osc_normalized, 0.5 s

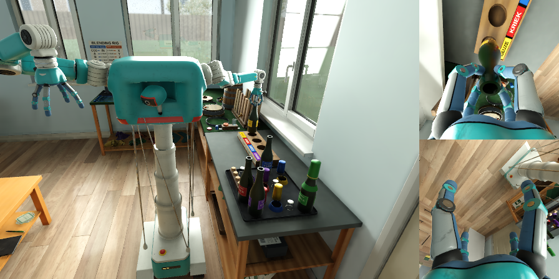R 366 -317 548, 0 0 -100, 0 100 0, 126, tips 0 -73 123, 72 0 123, 0 72 123, -72 0 123. L -392 663 294, 0 -1 -100, 89 -46 0, 23, tips 0 21 121, 18 0 121, 0 -16 121, -18 0 121. Base. Camera 1176 82 793, -89 14 -44, 14 99 2

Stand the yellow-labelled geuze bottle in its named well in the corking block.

[0.000, 0.000, 0.000, 0.000, 0.000, 0.000, -1.00, 0.000, 0.000, 0.000, 0.000, 0.000, 0.000, 0.000, 0.000, 0.000, 0.000, 0.000, 0.000, -0.002, 0.016, -0.129, 0.005, -0.014, 0.014, 0.87, 0.000, 0.000, 0.000, 0.000, 0.000, 0.000, 0.000, 0.000, 0.000, 0.000, 0.000, 0.000, 0.000, 0.000, 0.000]
